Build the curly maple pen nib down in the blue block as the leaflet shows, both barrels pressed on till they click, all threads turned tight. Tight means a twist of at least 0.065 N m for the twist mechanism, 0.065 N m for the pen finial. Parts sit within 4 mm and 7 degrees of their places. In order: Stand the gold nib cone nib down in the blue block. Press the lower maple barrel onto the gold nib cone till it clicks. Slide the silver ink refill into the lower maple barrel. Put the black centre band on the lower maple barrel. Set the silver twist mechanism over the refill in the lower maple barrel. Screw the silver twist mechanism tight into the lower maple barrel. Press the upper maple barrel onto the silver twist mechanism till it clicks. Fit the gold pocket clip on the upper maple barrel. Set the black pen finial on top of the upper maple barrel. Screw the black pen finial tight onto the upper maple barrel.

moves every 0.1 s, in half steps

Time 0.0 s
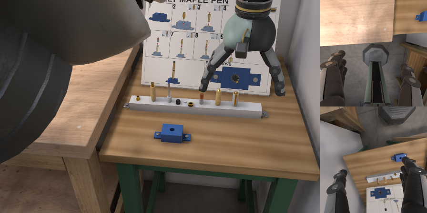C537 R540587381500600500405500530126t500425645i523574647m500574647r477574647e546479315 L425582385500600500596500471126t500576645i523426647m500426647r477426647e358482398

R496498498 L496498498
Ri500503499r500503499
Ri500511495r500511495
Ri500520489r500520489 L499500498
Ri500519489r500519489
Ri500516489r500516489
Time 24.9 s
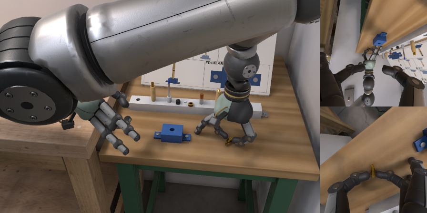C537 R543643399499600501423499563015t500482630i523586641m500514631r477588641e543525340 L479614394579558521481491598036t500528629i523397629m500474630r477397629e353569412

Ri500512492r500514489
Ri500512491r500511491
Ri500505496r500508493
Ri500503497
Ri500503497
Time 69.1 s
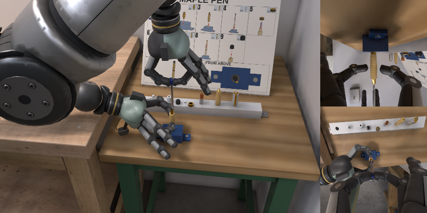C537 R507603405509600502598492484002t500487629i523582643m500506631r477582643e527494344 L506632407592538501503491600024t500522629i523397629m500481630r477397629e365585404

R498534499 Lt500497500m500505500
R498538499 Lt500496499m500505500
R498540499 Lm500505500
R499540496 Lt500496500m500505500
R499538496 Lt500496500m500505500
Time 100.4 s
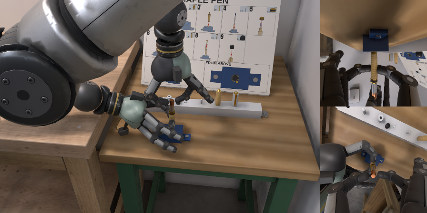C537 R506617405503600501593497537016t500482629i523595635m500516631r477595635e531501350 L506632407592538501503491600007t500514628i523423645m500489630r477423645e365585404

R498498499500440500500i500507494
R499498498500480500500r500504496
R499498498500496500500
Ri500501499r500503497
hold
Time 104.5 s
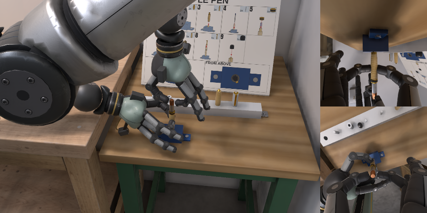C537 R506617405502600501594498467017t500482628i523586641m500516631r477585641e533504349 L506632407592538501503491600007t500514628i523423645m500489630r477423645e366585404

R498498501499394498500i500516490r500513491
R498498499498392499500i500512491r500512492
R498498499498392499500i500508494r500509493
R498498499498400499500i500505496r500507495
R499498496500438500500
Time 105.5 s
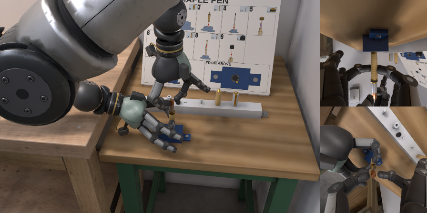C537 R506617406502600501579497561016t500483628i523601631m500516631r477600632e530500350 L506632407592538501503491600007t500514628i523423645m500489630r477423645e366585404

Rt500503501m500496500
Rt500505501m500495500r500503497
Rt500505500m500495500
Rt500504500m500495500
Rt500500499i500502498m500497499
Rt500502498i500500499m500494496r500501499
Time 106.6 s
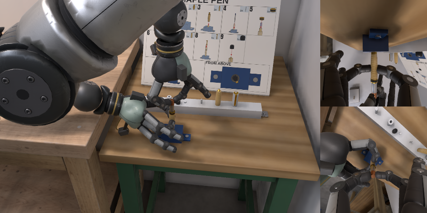C537 R506617405502600502591497542006t500486628i523592638m500510630r477592638e531501350 L506632407592538501503491600007t500514628i523423645m500489630r477423645e366585404

R498498499501590502500i500496503r500493504
R498498499501590502500i500494504r500493504
R499498498502590499500
R497498497502588499500i500499500r500495503
R497498497502588501500i500500499r500495502
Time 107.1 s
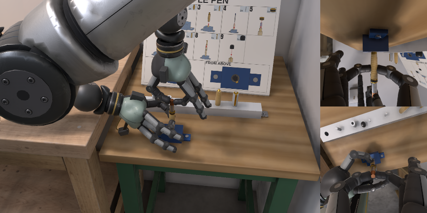C537 R506617405503600501591498459006t500486629i523585642m500510630r477583643e533505349 L506632407592538501503491600007t500514628i523423645m500489630r477423645e366585404

R498498499502590501500i500499500
R498498499501592502500i500496502
R498498499501590502500i500494503r500498501e504508501
R498498499502592499500
R498498499502566499500
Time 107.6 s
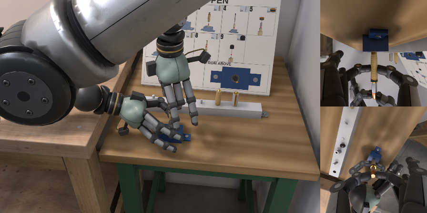C537 R506617405502600501527501404006t500486629i523580644m500510630r477578645e535508348 L506632407592538501503491600007t500514629i523423645m500489630r477423645e366585404

R497498497500528500500i500497501
R499498498500506500500
hold
hold
Rt500505498m500492496
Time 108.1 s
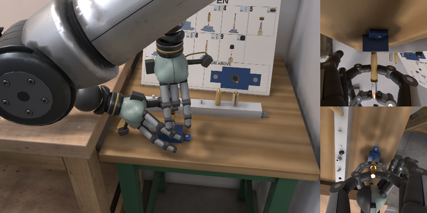C537 R506617405502600501515501401006t500486629i523577645m500510630r477578645e536508348 L506632407592538501503491600007t500514629i523423645m500489630r477423645e366585404

R498498499500498500500t500502499m500497499
R498498499500494500500t500499500m500500501
R498498499500486500500m500501500
R499498498500450500500
R499498498499412498500t500499499m500501499
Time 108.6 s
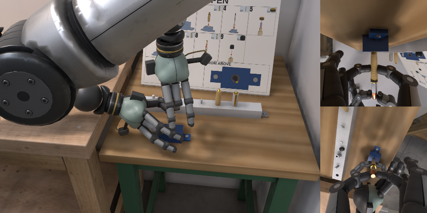C537 R506617405502600501533501406009t500485629i523577645m500512631r477578645e535508348 L506632407592538501503491600007t500514628i523423645m500489630r477423645e366585404

R498498499499396498500t500497499m500503499
R497498497498394499500t500496499m500504499
R499498496498394499500t500497500i500503499m500503500r500503499
R499498498499392498500t500499501i500513493r500513493
R498498501499392498500i500514492r500518489e487482506
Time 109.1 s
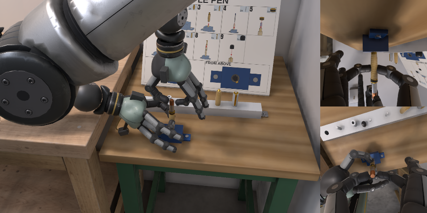C537 R506617405502600501598498478016t500482628i523582643m500515630r477582643e533504349 L506632407592538501503491600007t500514628i523423645m500489630r477423645e366585404

R498498501498396499500i500514492r500516489
R498496499498394499500i500512492r500512491
R498498499499400498500i500510492r500508494
R498498499500438500500i500505495r500505496
R499498496500480500500
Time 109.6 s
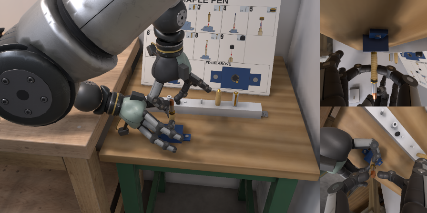C537 R506617406502600502580497560016t500482629i523598633m500515630r477602630e530500350 L506632407592538501503491600007t500514628i523423645m500489630r477423645e366585404

Ri500505496r500501499
R498498499
Rt500502500m500499501
Rt500505500m500495501
Rt500505500m500495500
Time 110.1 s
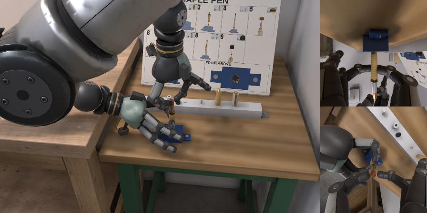C537 R506617406502600502579497561013t500483629i523601630m500514631r477602629e530500350 L506632407592538501503491600007t500514628i523423645m500489630r477423645e366585404

Rt500505500m500494500
Rt500499500m500497500
Rt500501498m500496497r500499501
Rt500503497i500498502m500492495r500494505
Rt500506496i500494505m500490494
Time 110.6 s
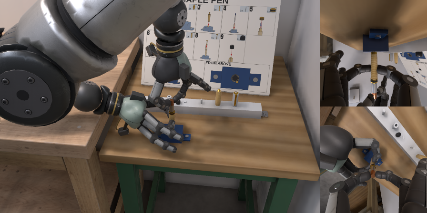C537 R506617406502600502579497561007t500485629i523601631m500510630r477601631e530500350 L506632407592538501503491600007t500514628i523423645m500489630r477423645e366585404

R499498498500506500500i500492507m500491495r500494505
R499498498500538500500t500507497i500492506m500491495r500494505
R497498497501572502500i500493505r500493505
R497498497502588501500r500493505
R497498497502592501500t500506497m500490495r500494504
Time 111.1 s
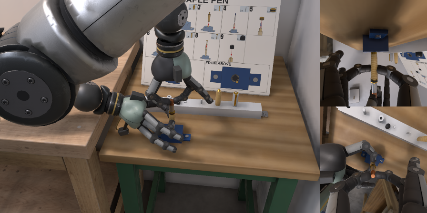C537 R506617405502600502598498519006t500486629i523588641m500510630r477591638e532502349 L506632407592538501503491600007t500514628i523423645m500489630r477423645e366585404

R498498499501590502500i500501499r500494504
R498498499501590502500e505510503
R499498498502590499500
R497498497502590499500
R497498497502590501500
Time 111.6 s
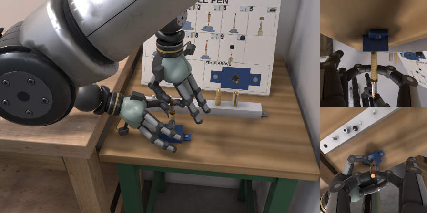C537 R506617405502600502579499438006t500486629i523584643m500510631r477585642e534505348 L506632407592538501503491600007t500514629i523423645m500489630r477423645e366585404

R498498499501592502500
R498498499501590502500
R498498499502584501500
R498498499502552499500
hold
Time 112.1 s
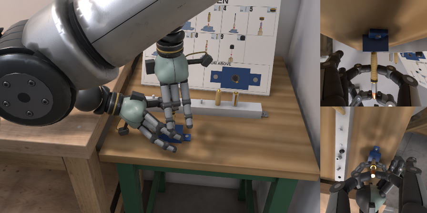C537 R506617405502600502516501401006t500486629i523584643m500510631r477585642e536509348 L506632407592538501503491600007t500514629i523423645m500489630r477423645e366585404

R498498499500502500500
hold
Rt500504498i500504498m500492496
R498498499500498500500t500502499i500501499m500497499
Rt500499500i500499500m500501500
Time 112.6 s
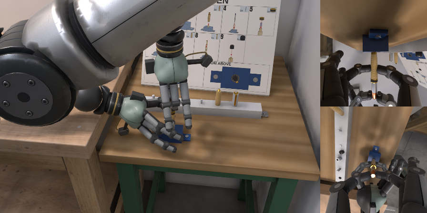C537 R506617405502600501515501401007t500486629i523585643m500511631r477585642e536509348 L506632407592538501503491600007t500514629i523423645m500489630r477423645e366585404

R499500498500496500500
R499500496500486500500t500499500
R497498497499450498500t500499500i500502500m500501500
R498498499499412498500t500497500i500504498m500504500r500503498e491484505
R499498498498398499500t500495500m500505500
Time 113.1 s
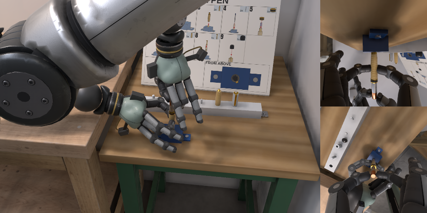C537 R506617405502600501559500419013t500483629i523586642m500514631r477586642e535507348 L506632407592538501503491600007t500514629i523423645m500489630r477423645e365585404

R499498498498394499500t500497500i500504498r500504497
R498498499499394498500t500499500i500509494m500502500r500509494
R500498500499394498500t500501500i500509494r500511492
R498498499498394499500i500505496r500510492
R498498499498392499500i500505496r500505496
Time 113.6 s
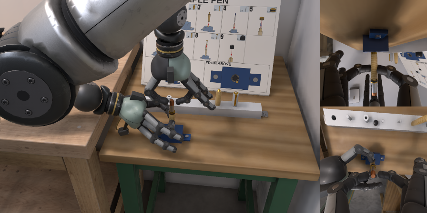C537 R506617405503600501600497507017t500482629i523595635m500516631r477596635e532503349 L506632407592538501503491600007t500514628i523423645m500489630r477423645e366585404

R498498499498392499500i500507494e487482506
R498498499500400500500r500504497
R499498498500438500500i500504496r500504496
R499498498500480500500
Rr500504496
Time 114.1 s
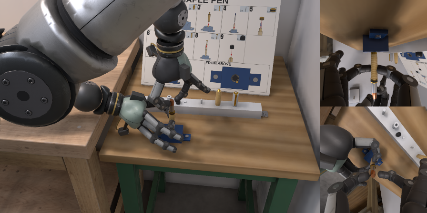C537 R506617406502600502579497561017t500482629i523602630m500516631r477599633e530500350 L506632407592538501503491600007t500514628i523423645m500489630r477423645e365585404

Rr500504496
Rr500504496
Rt500503500m500496499
Rt500505500m500494499
hold
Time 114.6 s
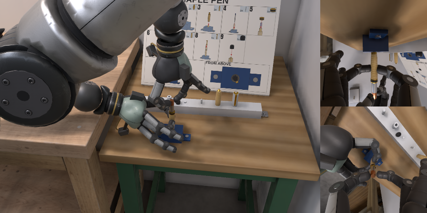C537 R506617406502600502579497561010t500485629i523602629m500513630r477598633e530500350 L506632407592538501503491600007t500514629i523423645m500489630r477423645e365585404

Rt500504500m500495500r500504496
Rt500499500m500499500
Rt500501498i500498502m500496497r500503497
Rt500504497i500496504m500492495r500499500
R498498499t500505497i500494505m500491495r500496503
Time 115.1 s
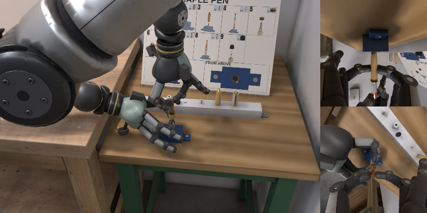C537 R506617406502600502579497561007t500486628i523600631m500510629r477595635e530500350 L506632407592538501503491600007t500514628i523423645m500489630r477423645e365585404

R498496499500516500500t500505497i500494505m500492496r500495503
R498496499500552500500t500506497i500494505m500491496r500497502
R498498499502582499500i500493505r500499501
R497498497502590501500t500507497i500493505
R499498496502590501500i500494504r500501499
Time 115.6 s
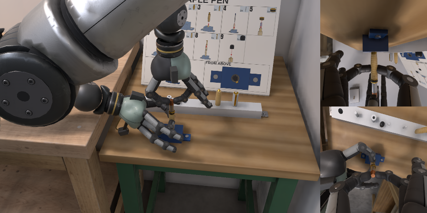C537 R506617405502600502600498505006t500486629i523590639m500510630r477589640e532503349 L506632407592538501503491600007t500514629i523423645m500489630r477423645e365585404

R497498497501592502500i500494504
R498498499501592502500e507510502
R498498499502590499500r500497502
R498498499502590499500
R498498499502590501500
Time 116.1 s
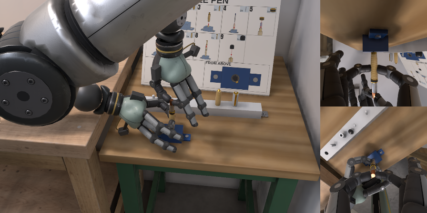C537 R506617405502600501568499426006t500486629i523585642m500510630r477586642e534506349 L506632407592538501503491600007t500514629i523423645m500489630r477423645e366585404

R498498499502590501500
R498498499501590502500r500500499
R498498499501574502500
R498498499502536499500r500499500
Rr500495502
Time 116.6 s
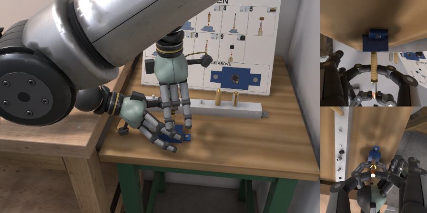C537 R506617405502600502515501401006t500486629i523585642m500510630r477585642e536509348 L506632407592538501503491600007t500514629i523423645m500489630r477423645e366585404

hold
R498498499500500500500r500494503
hold
hold
R498500499500498500500t500503498m500494497r500499500
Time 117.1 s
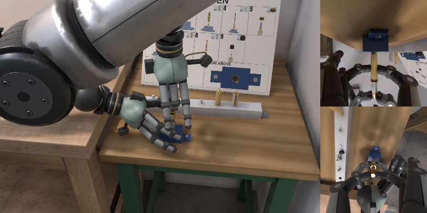C537 R505617405502600501515501401006t500486629i523585642m500510630r477578645e536509348 L506632407592538501503491600007t500514629i523423645m500489630r477423645e366585404

Rt500501500m500499500r500502499
R498498499500496500500t500499500m500501500r500502499
R499498498500486500500
R499500498500450500500t500498500m500501500
R499500498499412498500e491484505
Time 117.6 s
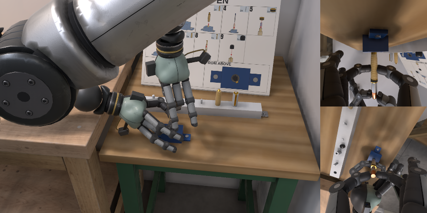C537 R506617406502600501542501409010t500485629i523585642m500512631r477579644e536509348 L506632407592538501503491600007t500514629i523423645m500489630r477423645e366585404

R499498498499398498500t500496500m500503500
R498498499498394499500m500504500
R498498499498392499500t500498500i500504497r500506497
R499496498499394498500i500509494r500513493
R499498498499392498500i500513490r500516490
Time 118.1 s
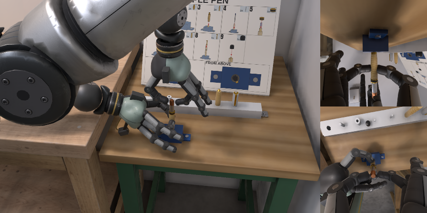C537 R506617406502600502599498487017t500482629i523591639m500516631r477588640e533504349 L506632407592538501503491600007t500514629i523423645m500489630r477423645e366585404

R498498499498394499500i500511492r500513491
R498498499498394499500t500501500i500509493r500511492
R498498501499400498500r500507494
R499498498500438500500i500503498
Rr500501499
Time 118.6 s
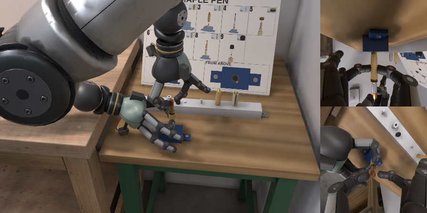C537 R506617406502600502579497561016t500482629i523602630m500516631r477599633e531501350 L506632407592538501503491600007t500514629i523423645m500489630r477423645e366585404

R498498499500498500500
Rr500503498
Ri500502498r500504496
Rt500502500m500498500r500502498
Rt500505500m500495500
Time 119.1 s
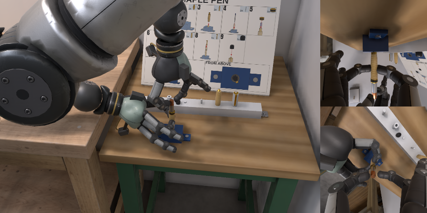C537 R506617406502600501579497561014t500483629i523601631m500515631r477602629e531501350 L506632407592538501503491600007t500514629i523423645m500489630r477423645e366585404

Rm500495500
Rt500504500i500502498m500495500
Rt500498500m500497500
Rt500501498i500501499m500496497r500499501
Rt500504497i500498501m500493495r500494505
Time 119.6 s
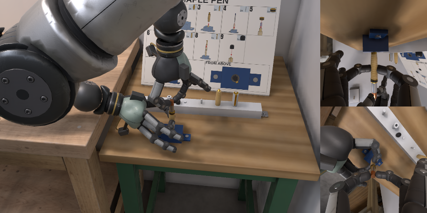C537 R506617406502600501579497561008t500485629i523600632m500511631r477602630e531501350 L506632407592538501503491600007t500514629i523423645m500489630r477423645e366585404

Rt500506496i500495504m500491494
R499498498500506500500i500494505r500494505
R499496498500538500500t500506497i500495503r500494505e500500500
R498496499502572499500i500497502m500491496r500493505
R498496499502588501500i500497502r500493505
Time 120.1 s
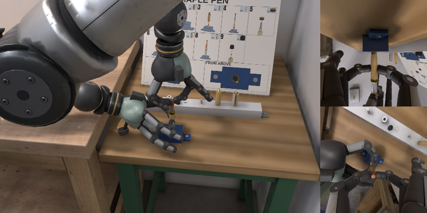C537 R506617406502600501596497528006t500487628i523591639m500510630r477592638e531501350 L506632407592538501503491600007t500514629i523423645m500489630r477423645e366585404

R497496497502590501500i500494504r500494504
R499498496502592501500i500495503m500491495r500494504
R498498499502590501500
R498498499500590500500
R497498497501590502500i500498501
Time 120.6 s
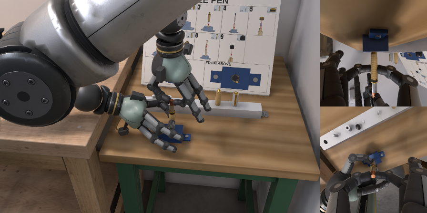C537 R506617406502600501583499445006t500487628i523585642m500510630r477585642e534505349 L506632407592538501503491600007t500514629i523423645m500489630r477423645e365585404

R497498497502590501500e506508498
R497498497502590499500i500497501r500501499
R498498499501590502500
R498498499501584502500i500497501r500500499
R498498499500552500500i500496502r500498501
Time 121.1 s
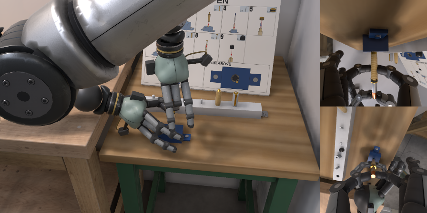C537 R506617405502600501518501402006t500486628i523581644m500510630r477585642e536508348 L506632407592538501503491600007t500514629i523423645m500489630r477423645e366585404

Ri500496502r500496502
Rr500495502
hold
Rt500504498m500493496r500499501
Rt500501499i500501500m500497499r500502499
R499498498502498499500t500499500m500501500r500502499
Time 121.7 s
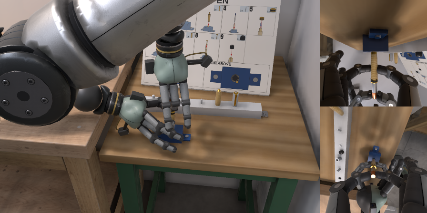C537 R506617406502600501515501401007t500486629i523579645m500511631r477581644e536509348 L506632407592538501503491600007t500514629i523423645m500489630r477423645e365585404

R499498498502494499500
R497498497500486500500t500499500m500501500
R498498499499450498500t500499500
R498498499499414498500t500497500m500503500
R499498498498396499500t500496500
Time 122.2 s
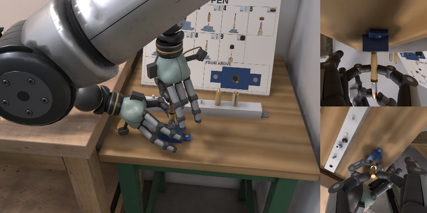C537 R506617406502600502558500419012t500484629i523579645m500513631r477582643e535507348 L506632407592538501503491600007t500514629i523423645m500489630r477423645e365585404

R499498498498394499500t500497500
R498498499498394499500t500499500i500510494m500502500r500510495
R498498499499392498500i500516490r500513492e487482506
R499498498499392498500i500517489r500513491
R498498499498394499500i500513491r500506495
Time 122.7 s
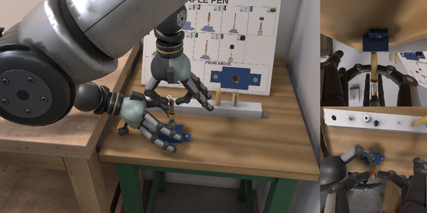C537 R506617406503600502600497508016t500482629i523595635m500516631r477593637e532503349 L506632407592538501503491600007t500514629i523423645m500489630r477423645e365585404

R498498499498394499500i500509493r500506495
R498498501498402499500
R498496499500440500500i500502498r500505496
Ri500502498r500506496
R499498498r500505496
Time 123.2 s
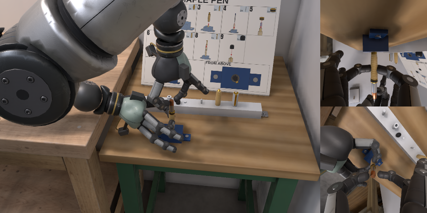C537 R506617406502600502579497561017t500482629i523600632m500516631r477597634e530500350 L506632407592538501503491600007t500514629i523423645m500489630r477423645e366585404

R499498498500500500500i500503497r500504496
Rr500505495
R498498499t500502501m500498500
Rt500505500m500495500
Rt500505500m500495500
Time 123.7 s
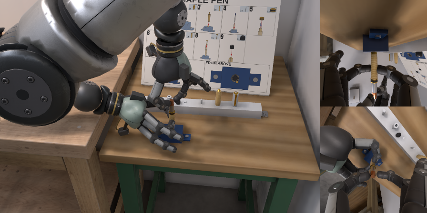C537 R506617406502600502579497561011t500484629i523600632m500513631r477602629e530500350 L506632407592538501503491600007t500514629i523423645m500489630r477423645e365585404

Rt500505500m500495500
Rt500499500m500495500
Rt500500499i500502498m500496498r500500501
Rt500503497i500499500m500493495r500498502
Rt500506496i500496503m500491494r500494505
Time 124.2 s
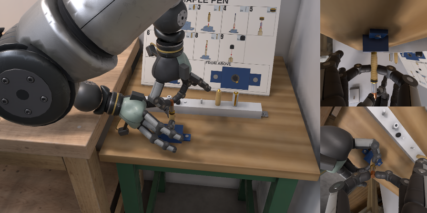C537 R506617406502600502579497561007t500485629i523597634m500510630r477601630e530500350 L506632407592538501503491600007t500514629i523423645m500489630r477423645e365585404

R498498499500506500500i500495504m500492495r500494505
R498498499500538500500t500507497i500496503m500491495r500494505
R499498496502572499500i500497502r500494505
R499498496502588501500r500493505
R499498496502590501500i500499500r500493504
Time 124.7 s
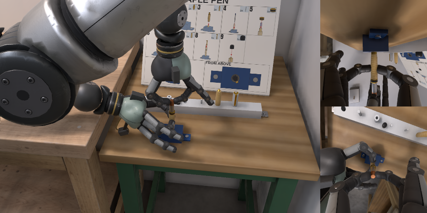C537 R506617406502600502599498511006t500486628i523587641m500510630r477592638e532503349 L506632407592538501503491600007t500514629i523423645m500489630r477423645e366585404

R497498497501590502500r500493504e504508501
R498498499501592502500r500493504
R498496499502592499500r500493504
R498498499502592499500r500493504
R497498497502588501500r500494503
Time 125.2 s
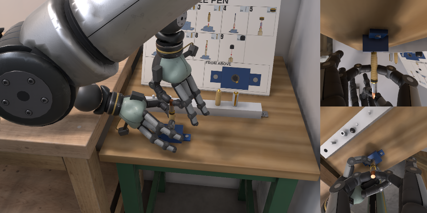C537 R506617406503600501572499431006t500486629i523584643m500510630r477581644e534506349 L506632407592538501503491600007t500514629i523423645m500489630r477423645e365585404

R497498497502590501500
R497498497502590501500
R498498499501584502500
R498498499501550502500
R498498499500516500500
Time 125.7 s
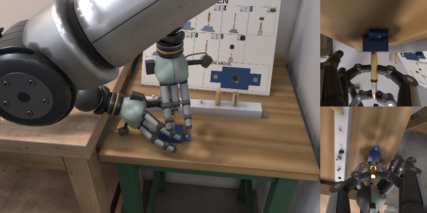C537 R506617405502600501515501401006t500486629i523584643m500510630r477579645e536509348 L506632407592538501503491600007t500514629i523423645m500489630r477423645e365585404

hold
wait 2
Rt500503498i500503498m500495497
R498498499500498500500t500501500i500501500m500499500
R498498499500496500500t500499500m500501500
R499498498502488499500
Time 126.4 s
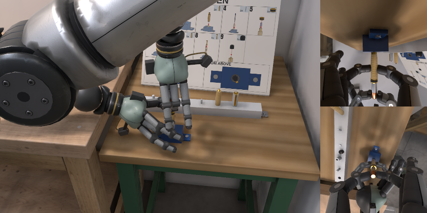C537 R506617405502600501517501401008t500486629i523584643m500511631r477579645e536509348 L506632407592538501503491600007t500514629i523423645m500489630r477423645e365585404

R499498498500456500500t500499500
R499498498499424498500t500498500i500499501m500501500
R498498499499412498500t500496500i500503498m500505500r500504498e490484507
R498498499498410499500t500495500
R498498499498410499500t500498500i500506496r500507496
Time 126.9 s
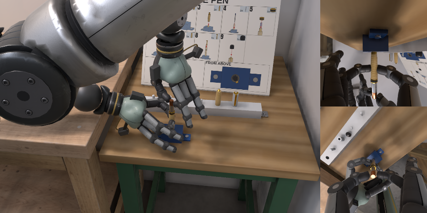C537 R506617405502600501573499432016t500482629i523584643m500515631r477581644e534506349 L506632407592538501503491600007t500514629i523423645m500489630r477423645e365585404

R498498499499408498500t500501500i500506496m500501500r500513493
R499498498499408498500t500501500i500511492r500516490
R499498498500408500500t500501500i500515489r500513491
R498498499498410501500i500514489r500506495
R498498499498414499500i500510492r500504497
